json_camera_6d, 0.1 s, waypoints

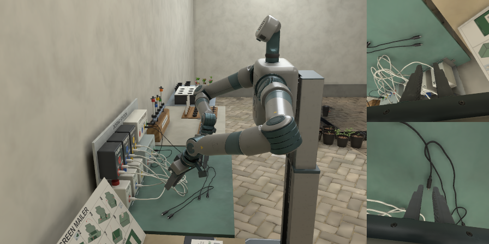R 105 241 1919, -13 98 13, 77 18 -61, 22. L -52 260 1436, -41 67 62, -66 26 -71, 25. Base. Camera 887, -3 -95 -31
{"right": {"position": [0.105, 0.241, 1.919], "rotation": [0.628, -0.023, 0.778, 0.767, 0.182, -0.615], "gripper": 0.022}, "left": {"position": [-0.052, 0.260, 1.436], "rotation": [0.629, 0.702, -0.335, -0.661, 0.256, -0.705], "gripper": 0.025}, "base": [0.000, 0.000, 0.000]}

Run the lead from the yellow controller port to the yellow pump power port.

{"right": {"position": [0.105, 0.242, 1.919], "rotation": [0.629, -0.023, 0.777, 0.767, 0.181, -0.615], "gripper": 0.022}, "left": {"position": [-0.052, 0.260, 1.436], "rotation": [0.639, 0.692, -0.335, -0.653, 0.258, -0.712], "gripper": 0.025}, "base": [0.000, 0.000, 0.001]}
